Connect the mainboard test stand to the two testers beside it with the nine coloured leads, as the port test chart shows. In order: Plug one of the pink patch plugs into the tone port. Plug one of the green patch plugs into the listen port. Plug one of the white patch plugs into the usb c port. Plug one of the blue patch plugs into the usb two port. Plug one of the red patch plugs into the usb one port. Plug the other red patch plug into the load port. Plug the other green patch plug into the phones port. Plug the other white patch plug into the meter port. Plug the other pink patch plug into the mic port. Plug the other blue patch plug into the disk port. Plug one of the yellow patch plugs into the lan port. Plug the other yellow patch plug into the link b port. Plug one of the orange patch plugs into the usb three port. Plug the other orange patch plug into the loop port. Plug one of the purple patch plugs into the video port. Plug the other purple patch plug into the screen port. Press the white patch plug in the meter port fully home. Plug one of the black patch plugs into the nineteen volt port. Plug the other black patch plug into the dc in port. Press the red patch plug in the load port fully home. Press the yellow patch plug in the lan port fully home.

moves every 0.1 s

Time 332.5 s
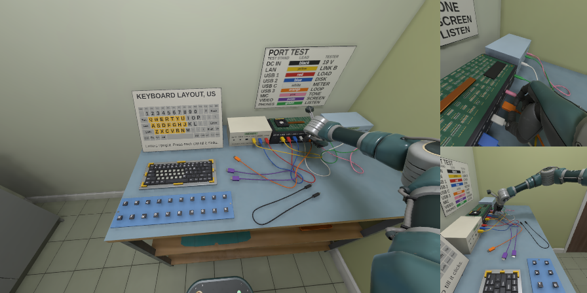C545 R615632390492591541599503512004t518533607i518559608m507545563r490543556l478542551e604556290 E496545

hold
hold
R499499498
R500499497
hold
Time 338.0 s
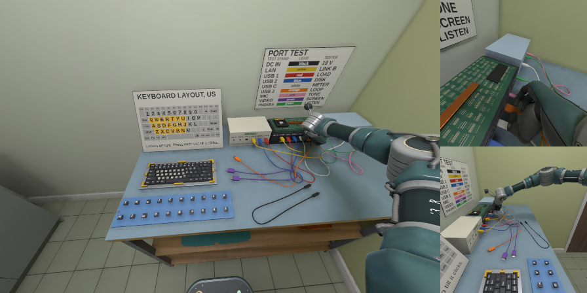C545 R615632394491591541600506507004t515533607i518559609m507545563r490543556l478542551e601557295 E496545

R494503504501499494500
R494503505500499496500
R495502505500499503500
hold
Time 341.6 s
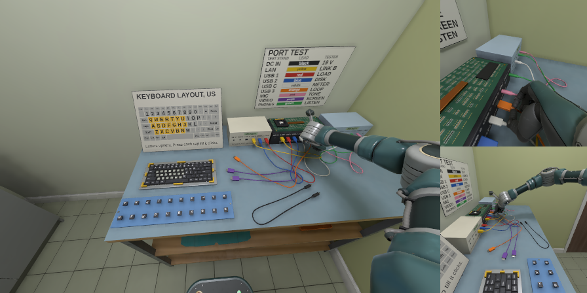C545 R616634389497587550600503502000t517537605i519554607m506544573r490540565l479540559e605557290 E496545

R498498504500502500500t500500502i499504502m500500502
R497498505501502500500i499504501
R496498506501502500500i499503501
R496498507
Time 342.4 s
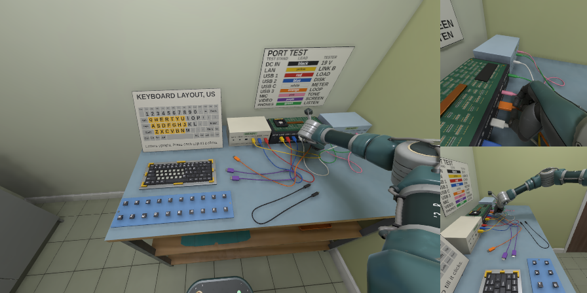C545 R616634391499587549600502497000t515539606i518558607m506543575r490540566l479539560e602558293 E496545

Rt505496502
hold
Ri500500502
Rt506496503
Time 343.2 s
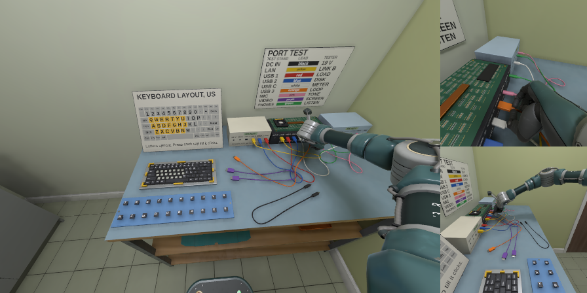C545 R615634391501587550600501497000t517537606i519557608m506543574r490540566l479539560e602558294 E496545

R494498507500500502500
R493497507500500496500
R493497508500499499500i499501500
R495497508501499505500t507497502
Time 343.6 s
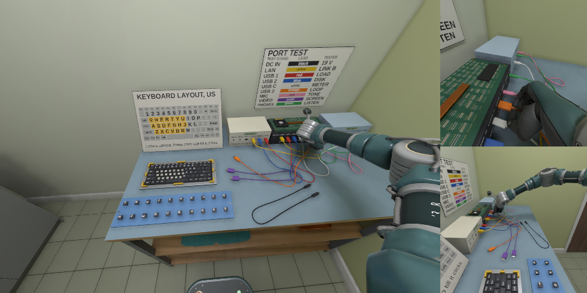C545 R615634391500587549600502496000t517537606i518557608m506543574r490540566l479539560e601558294 E496545

R496497508501499502500t507497503
R495498508500499495500t507497503
R494498508500500496500t503499501i500498499
R494498509501500501500t502502499i501495497m500500497r500500498l500500498
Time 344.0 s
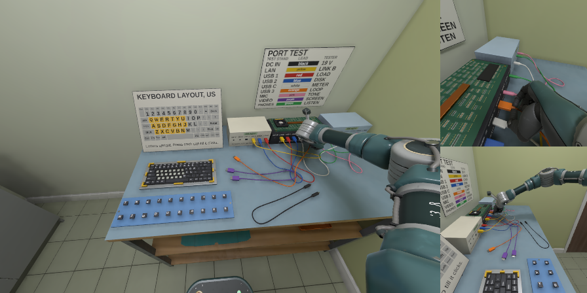C545 R615634391502587550600500496000t517538605i518558608m506543574r490540566l479539560e601558294 E496545

Rt502505498i502492496r500500497l501500497
R495497508t502506498i502491496m500500497r500500497
Rt502505497m500500497r500500497l501501497
Rt501504498m500500497r500500497
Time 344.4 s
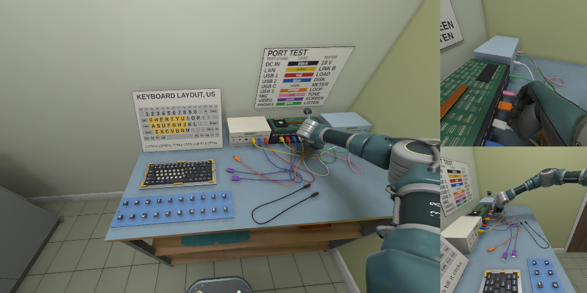C545 R615634391501587550600502495000t517541604i519556606m507543570r490540562l479540556e601558294 E496545

Rt501502499i501494498m500500497r500500497l500500498
Rt501501500i501495499m500500497r500500497l500500498
R493496507500498501500
R495497505t501498501i500498500m500500501r500501500l501500500
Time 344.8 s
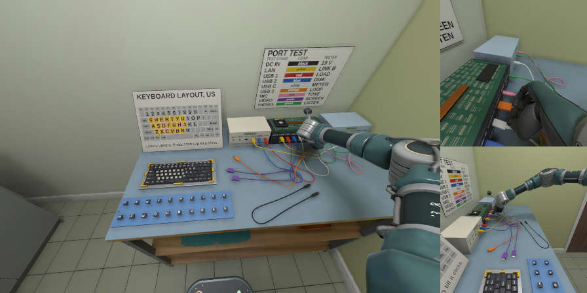C545 R615634391500587550600502496000t517540604i519556607m507543567r490540559l479540553e601558294 E496545

R497498502501497501500t500494502i499502500m500500505r500500502l500500503
R498498499501496500500t500492503i499506501m500500506r500501505l500499503
R499499497500496500500t501492503i499506501m500500502
R500499497t501492502i499505501m500500502r500500504l500500502e502496497
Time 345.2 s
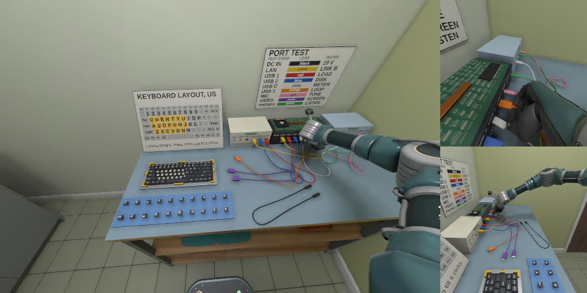C545 R615634390498586550600503500003t517534606i518560607m507543572r490541563l479539556e604558291 E496545

R500498497i499504501m500500502l500500502
R500492496
R500486494r500500501l500500502
R500478491499497499500
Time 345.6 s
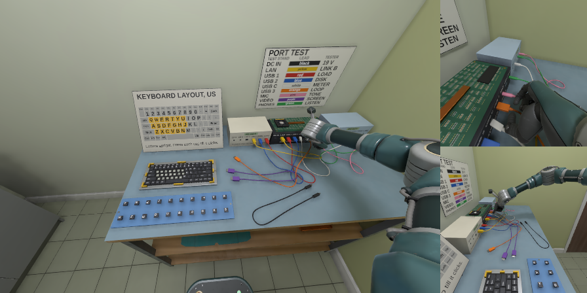C545 R616631389497587550600503500009t517530607i518564608m507543574r490540566l478539559e605555289 E496545

R500474488498495498500t500502500i500499500
R500475488498495498500
R500480489498495498500
R499488494i500499500
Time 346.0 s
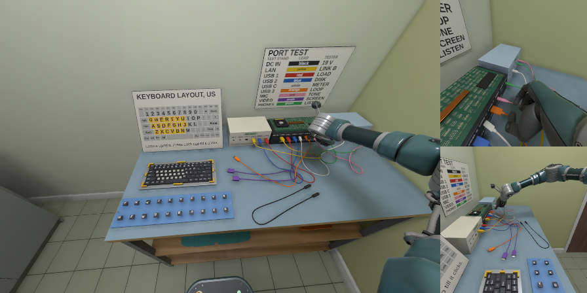C545 R616621384496588547600500508007t518531607i518563608m507543574r490540566l478539559e610552283 E496545

R499495497
hold
hold
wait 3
R498499500
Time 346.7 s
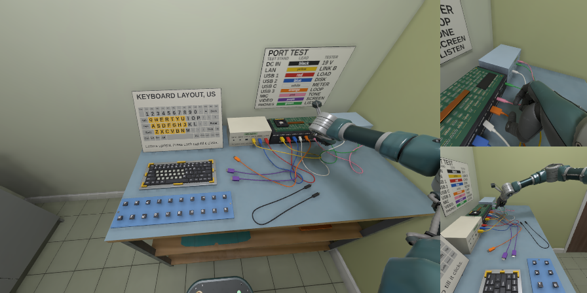C545 R616621384496588547600500508006t517532607i518563608m507543574r490540566l478539559e610551282 E496545

hold
hold
hold
R491504502500501500500t500502500i500497500
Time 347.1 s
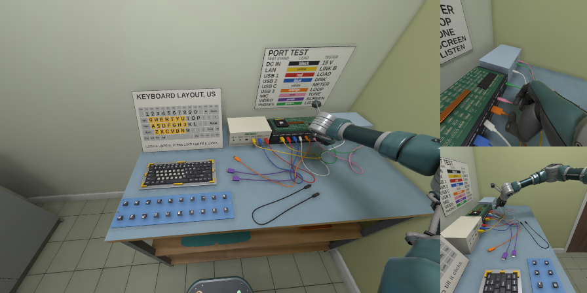C545 R616621384496588547600500508006t517532607i518562608m507543574r490540566l478539559e610551283 E496545

R482511505500503501500t500504500i501494500
R474516509500504502500
R474518509500504502500t500503500
R481517507500503501500
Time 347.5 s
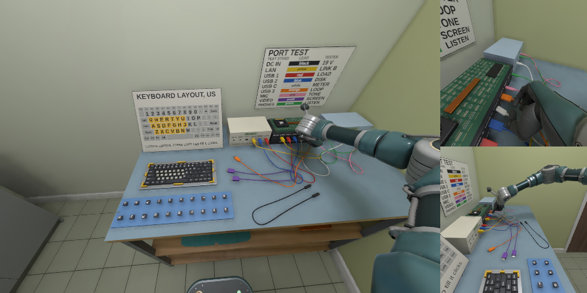C545 R607627388496588547600502503000t518536607i519557608m507543574r490540566l478539559e605553289 E496545

R491515503t500502500
R498512501500500500500t500499499i500498499l501500500
R501508500500498500500t501503497i501494497m500500498r500500498l501500498
R501504500500496500500t500499499i500499499m499500500r499500500l501500500
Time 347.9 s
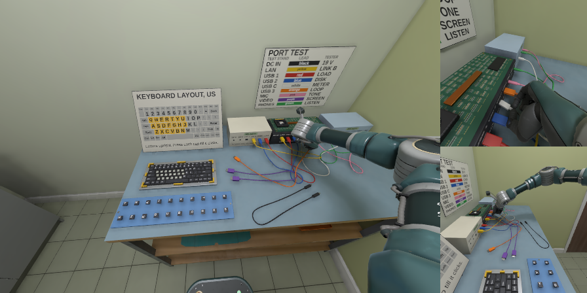C545 R606633389496588547600503504000t518538605i519553606m507543573r490540565l479539558e602556292 E496545

R503500500500496500500t500503499i500497499m500500499r500500499l500500499
R503498500500496500500t499500501i499503501m500500502r500500501l500500501
R503498500500496500500t500500501
Rt500500501
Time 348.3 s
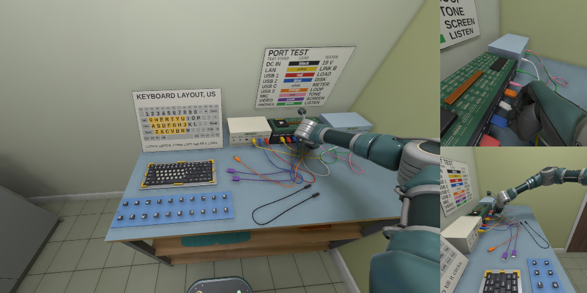C545 R607633389493589546600503509000t517538606i519555607m507543574r490540566l479539559e604556291 E496545

Ri500501501
Rt500500501
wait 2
R501500499501500499500
R501500499501500498500
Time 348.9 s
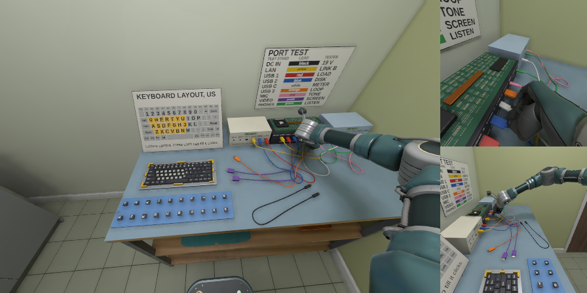C545 R607633390493588547600502510000t517538607i519556608m506543575r490540566l479539559e604556291 E496545

R501500500
R499500502500500499500t501500499
hold
R499499501
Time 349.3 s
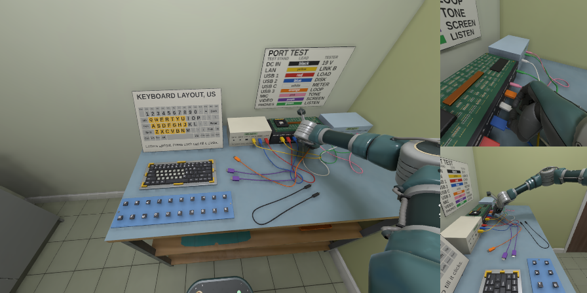C545 R608633390495588547600501509000t517537606i519555608m506543575r490540566l479539559e603556292 E496545

hold
Rt500501500i499501500
Ri499502500
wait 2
R499499501500500499500
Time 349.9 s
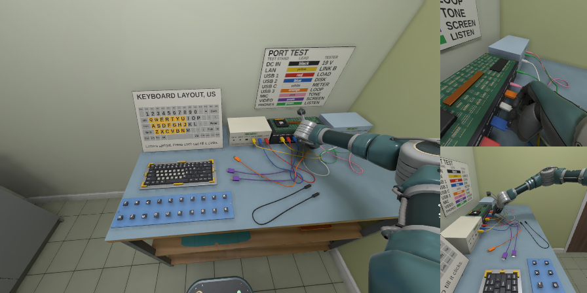C545 R608633390495588547600500509000t517538606i519556607m506543575r490540566l479539559e603557292 E496545

R499498501500500498500i499502501
R499498502500499501500
R499499502500499504500t501500501
R499499502500499501500t502500501
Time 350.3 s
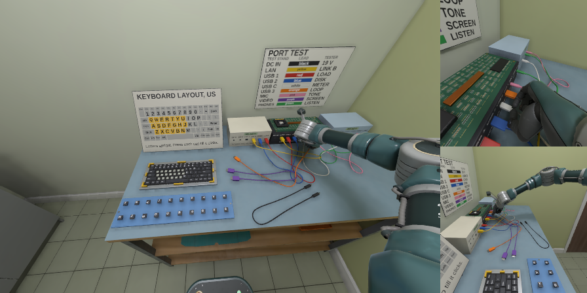C545 R608633391494588547600502509000t517538606i519556607m506543575r490540566l479539559e603557292 E496545

R498498503500500497500i499502502
R498498503500500499500
R499498504500499503500e499498501
R500498504501499501500e498497502
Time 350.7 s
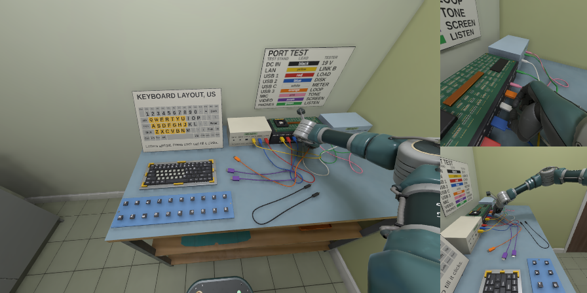C545 R608633391495589546600501509000t517538606i518556608m506543575r490540566l479539559e603556293 E496545

R499498504501499497500
R498499505500499498500t503500500
R498498505500499501500
hold
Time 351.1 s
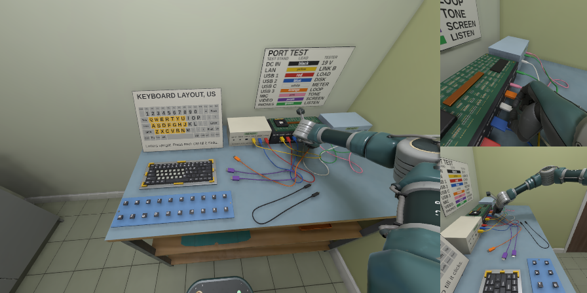C545 R608633391496588547600500509000t516538606i519556608m506543575r490540566l479539559e602556294 E496545

hold
Rt504500501
Ri499503501
hold
hold
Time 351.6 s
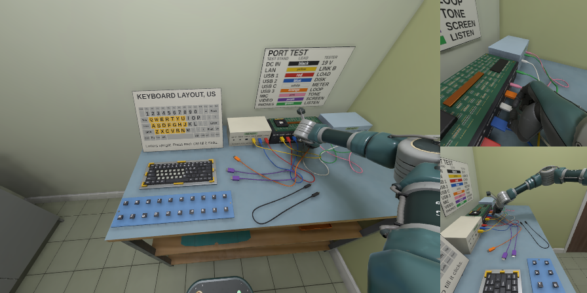C545 R608633391496588547600500509000t517538606i519556608m506543575r490540566l479539559e602556293 E496545

R499498502
R499498499t505500501
R499498498502499501500
R498497498503500501500
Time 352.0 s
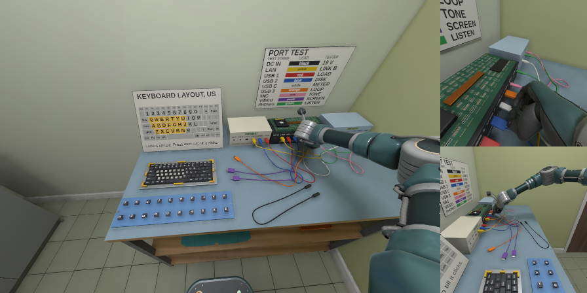C545 R608633390495588547600500509000t518538606i518557608m506543575r490540566l479539559e603555292 E496545

R499496499505500502500
R499496500505500502500t503501500i500502500
R498497501504500502500i500501500
R498498503503500501500t502501500
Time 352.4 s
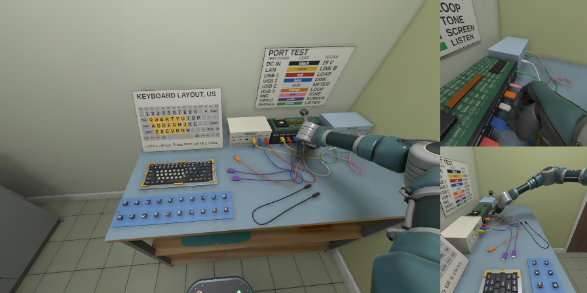C545 R607632390493585553600502509000t519538607i518558609m506543575r490540566l479539559e605555290 E496545

R498498504
R498498505501500500500t501500500i500499499
R497499506
R497499506t502500501i500499499
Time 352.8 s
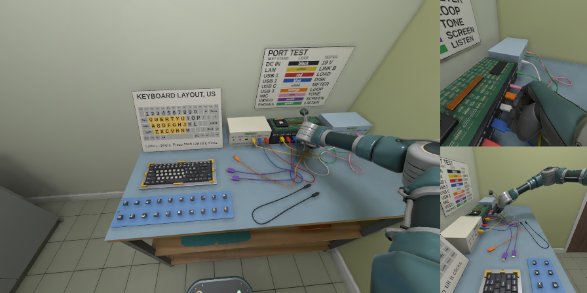C545 R607631391493584554600502509000t517538605i518557608m506543575r490540566l479539559e604556291 E496545

R496500505500500500500t502499502i500499500
hold
Rt503498502
R497500504t502503499i501496498m500500498r500500499l500500499
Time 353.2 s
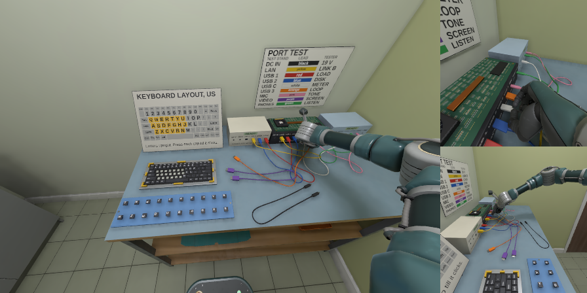C545 R607631392494584554600502508000t516539605i518557608m506543575r490540566l479539559e604556291 E496545

Rt502507497i501492496m500500497r500500497l500500497
Rt503508496i502491495m500500497
Rt503507497m500500497r500500497l501501497
Rt503506498i501493497m500500497r500500497
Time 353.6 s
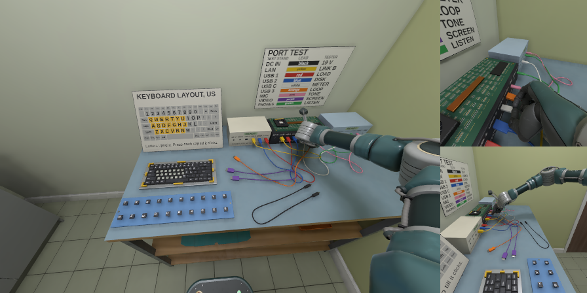C545 R608632392494584554600502508000t516540604i519556607m507543571r490540563l479540556e604556291 E496545

Rt503505498i501494497m500500497r500500497l501501498
Rt503504499m500500497r500500497l500500498
R495500503i501495498m500500497r500500497l500500498
Rt503503500m500500497l500500498
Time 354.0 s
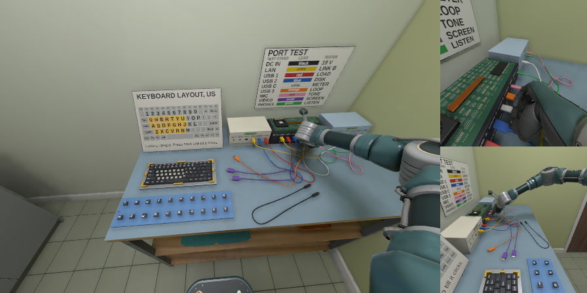C545 R607632392494584554600502508000t515540604i519556607m507543567r490540559l479540553e604556291 E496545

R494500504m500500497r500501498l500501498
Rt503502500i501496498
Rm500501498l500501499
Ri500496498r499501499
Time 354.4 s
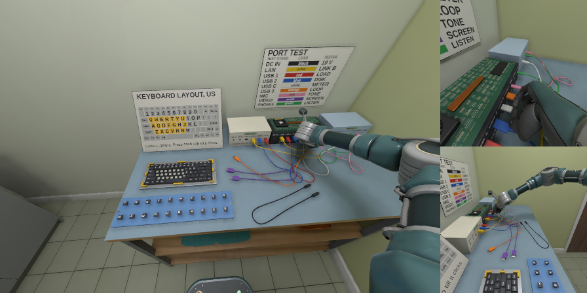C545 R607632392494584554600502508000t515540604i519556607m507543564r491541557l479541552e603556292 E496545

Rm500501499
Rr499501499
Rr500502499
hold
R497499500
R498497496
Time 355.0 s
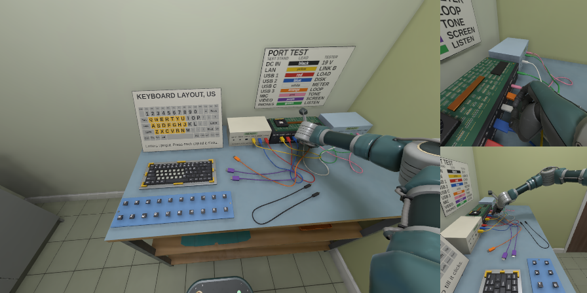C545 R607632392494584554600502508000t515540604i519556607m507545563r490543556l478542551e604556291 E496545

R498491494
R496484492
R489478487497500499500i501496498
R482478483495500498500t500497502i500503502m500499508r500498507l501498506
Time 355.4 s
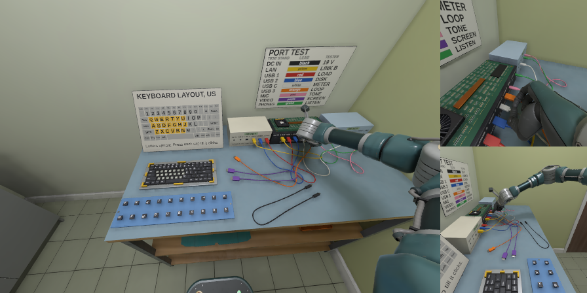C545 R605625387494585552600502509000t518541605i519554606m507545563r490543556l478542551e606553287 E496545

R479481483494500498500
R482486485495501498500
R489492491497501499500m499500505r500500502
R495497496r500500502l500500502
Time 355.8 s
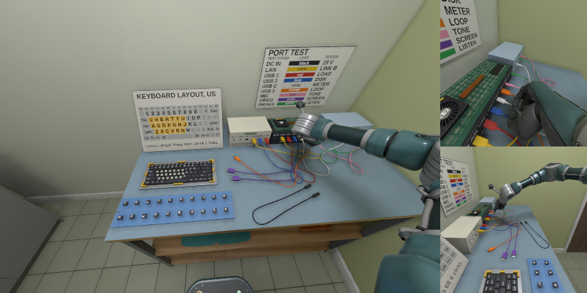C545 R599621383496588547600500508000t518538607i519557608m506543573r490541563l479540557e607550287 E496545

Rm500500503r500500502
Rr500500502l500500502
Rr500499501
Rr500499501
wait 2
R489499496499497500500t500494500i499505500
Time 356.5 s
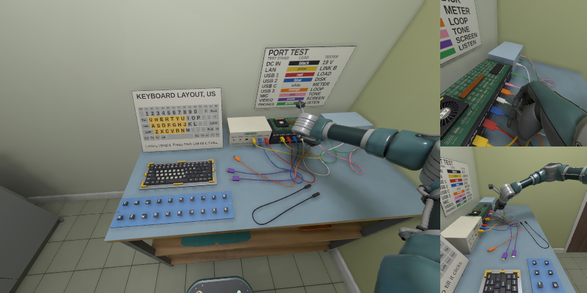C545 R599621383496588547600500508000t518538607i519557608m506543574r490540566l479540560e607550286 E496545

R478499493499495500500t500489501i498511500
R464500489499492499500t499490500
R454501486499489499500e498496502
R446501483499487500500t500498499e495496506
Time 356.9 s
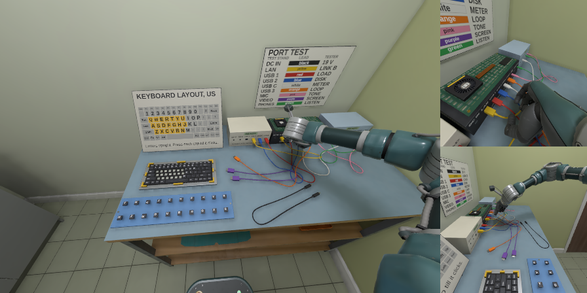C545 R583621378491589545598500521013t517527607i517567608m506543575r490540566l479540560e607549287 E496545

R443501482499487500500e494496507
R441502481498486500500
R441502482498486499500
R441501482498486499500
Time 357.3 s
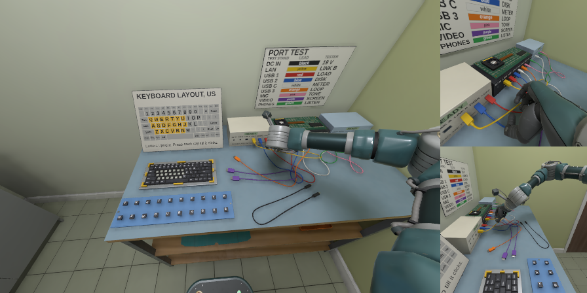C545 R562622371484590541593500537014t517527606i517568608m506543575r490540566l479540560e603548291 E496545

R441501482498486499500
R441502481498486500500e481498518
R441502481499486500500e479497519
R445501483499487499500
